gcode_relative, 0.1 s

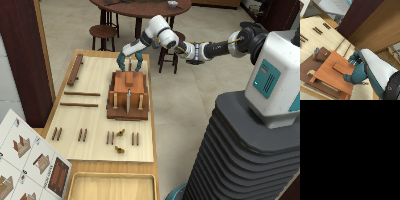R 437 -381 183, -1 -3 -100, 98 -22 -1, 44, tips 15 17 124, 21 77 126, 4 76 125, -13 77 122, -27 79 109. Base. Camera 692 522 777, -29 -72 -63, -95 30 10

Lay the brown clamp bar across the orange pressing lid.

G91 G1 X0.0 Y0.0 Z0.0 A0.0 B0.0 C0.0 S43.8
